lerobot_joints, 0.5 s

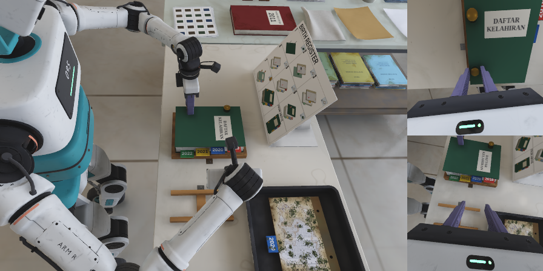R joints 54 46 -46 93 -92 85 -46, 509 -179 924, 7 50 -87, 99 -14 0, 60. L joints 65 34 -70 101 -110 99 60, 453 144 871, 1 0 -100, -4 -100 0, 33. Torso joints 371. Base. Camera 346 -534 1656, 14 56 -81, 98 -18 5
{"right_j1.pos": 53.8, "right_j2.pos": 45.9, "right_j3.pos": -46.0, "right_j4.pos": 92.8, "right_j5.pos": -92.4, "right_j6.pos": 85.4, "right_j7.pos": -45.9, "right_grip.pos": 47, "left_j1.pos": 64.8, "left_j2.pos": 33.6, "left_j3.pos": -69.5, "left_j4.pos": 101.2, "left_j5.pos": -109.9, "left_j6.pos": 99.3, "left_j7.pos": 59.9, "left_grip.pos": 26, "t1.pos": 371.3, "forward.pos": 0.0, "left.pos": 0.0, "turn_left.pos": 0.0}

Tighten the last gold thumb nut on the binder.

{"right_j1.pos": 53.8, "right_j2.pos": 45.9, "right_j3.pos": -46.0, "right_j4.pos": 92.9, "right_j5.pos": -92.4, "right_j6.pos": 85.4, "right_j7.pos": -45.8, "right_grip.pos": 47, "left_j1.pos": 62.1, "left_j2.pos": 32.7, "left_j3.pos": -65.9, "left_j4.pos": 101.1, "left_j5.pos": -112.0, "left_j6.pos": 101.8, "left_j7.pos": 121.0, "left_grip.pos": 26, "t1.pos": 370.9, "forward.pos": 0.0, "left.pos": 0.0, "turn_left.pos": 0.0}
